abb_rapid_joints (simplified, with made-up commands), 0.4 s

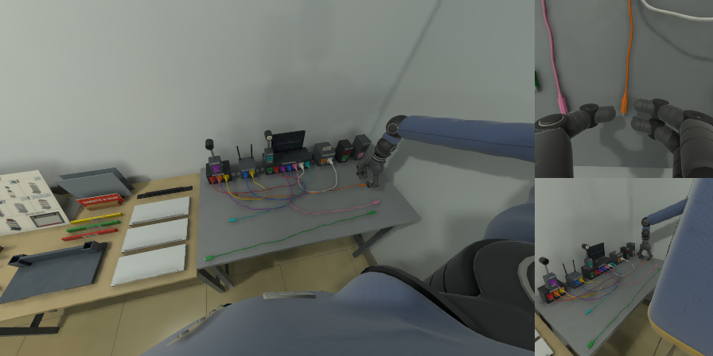R joints 79 74 -104 90 -67 -6 108, 634 -694 825, -1 -4 -100, 100 -4 0, 22, tips 0 -23 158, 15 22 160, -15 22 160. Torso joints 806. Base. Head -12 50. Camera 130 -26 1617, 63 -13 -77, -21 -98 -1
MoveAbsJ [79.0,73.9,-103.7,90.4,-66.6,-5.7,108.4], v10, fine, tool0;
g_MoveTo 22.4;
Set_thumb [0.0,-23.2,158.3];
Set_index [15.2,21.8,160.0];
Set_middle [-15.2,21.6,159.9];
Set_torso [805.8];
Set_base [0.0,0.0,0.0];
Set_head [-12.1,50.1];

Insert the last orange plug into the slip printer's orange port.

MoveAbsJ [77.2,72.1,-103.9,88.2,-65.6,-5.1,109.0], v60, fine, tool0;
g_MoveTo 22.3;
Set_thumb [0.0,-23.1,158.3];
Set_index [15.2,22.5,159.6];
Set_middle [-15.2,21.4,159.7];
